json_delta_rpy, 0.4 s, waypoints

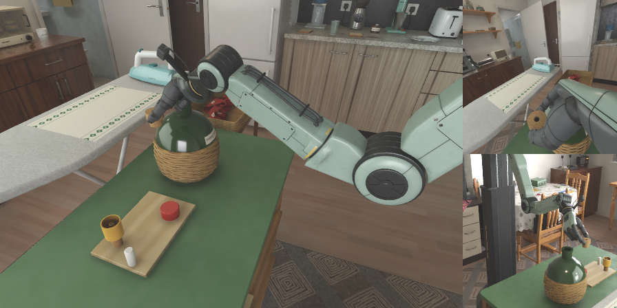R 794 -120 276, 66 23 -71, 33 -94 0, 24, tips 19 25 149, 20 83 150, 8 54 76, -14 52 68. Camera 380 417 588, 30 -77 -56, -93 -36 1

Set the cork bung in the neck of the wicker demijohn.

{"arm": {"position": {"x": -5.7, "y": -96.2, "z": 57.5}, "rotation": {"roll": 0.1, "pitch": 0.2, "yaw": -11.2}, "grip": 0.08, "thumb": {"thumb_x": 1.3, "thumb_y": 16.3, "thumb_z": -3.1}, "index": {"index_x": 2.2, "index_y": -15.8, "index_z": -3.9}, "middle": {"middle_x": 0.0, "middle_y": 0.2, "middle_z": 0.5}, "ring": {"ring_x": 0.0, "ring_y": 0.1, "ring_z": 0.0}}}
